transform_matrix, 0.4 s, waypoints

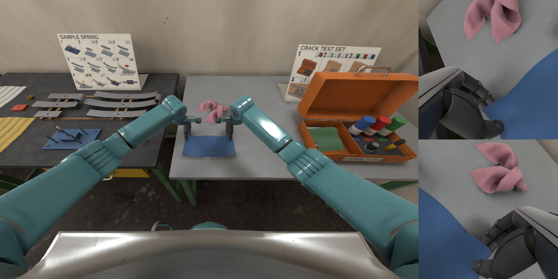R 546 -100 844, -31 0 -95, 95 0 -31, 23, tips 15 28 124, 21 66 125, 4 66 125. L 546 108 845, -30 0 -95, -95 0 30, 23, tips 15 -28 124, 21 -66 125, 4 -66 125. Base. Head 0 54. Camera 126 0 1399, 58 0 -81, 0 -100 0
right matrix: -0.004 0.951 -0.311 0.546 1.000 0.005 0.003 -0.100 0.004 -0.311 -0.951 0.844; gripper: 0.023; thumb: 0.015 0.028 0.124; index: 0.021 0.066 0.125; middle: 0.004 0.066 0.125
left matrix: 0.002 -0.953 -0.304 0.546 -1.000 -0.002 -0.003 0.108 0.003 0.304 -0.953 0.845; gripper: 0.023; thumb: 0.015 -0.028 0.124; index: 0.021 -0.066 0.125; middle: 0.004 -0.066 0.125
base: 0.000 0.000 0.000
head: 0.001 0.948

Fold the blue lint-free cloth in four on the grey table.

right matrix: -0.004 0.958 -0.286 0.553 1.000 0.005 0.002 -0.100 0.003 -0.286 -0.958 0.850; middle: 0.004 0.065 0.125
left matrix: -0.006 -0.964 -0.267 0.555 -1.000 0.006 -0.001 0.109 0.002 0.267 -0.964 0.856; gripper: 0.028; thumb: 0.015 -0.024 0.124; index: 0.021 -0.069 0.125; middle: 0.004 -0.070 0.125
